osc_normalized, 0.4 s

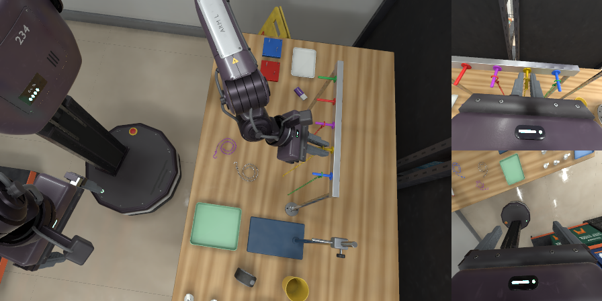R 380 -230 1364, 0 0 -100, 0 -100 0, 110. L 767 119 1191, 84 20 -50, 23 -97 0, 13. Base. Camera 615 -161 1873, -9 26 -96, 93 37 1

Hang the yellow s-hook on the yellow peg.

[0.000, 0.000, 0.000, 0.000, 0.000, 0.000, -1.00, 0.001, 0.003, 0.002, 0.000, 0.000, 0.000, 0.45, 0.000, 0.000, 0.000]
